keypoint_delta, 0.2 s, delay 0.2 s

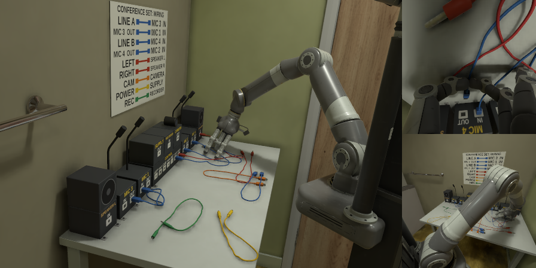R 124 562 1545, -32 95 2, -35 -10 -93, 0, tips 0 -11 158, 30 108 170, 0 8 161, -30 94 176. Camera 574, 2 30 95, 100 -7 0

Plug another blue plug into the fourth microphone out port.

R505502496503500508501500499t500510494i500496502m500482488r500499500
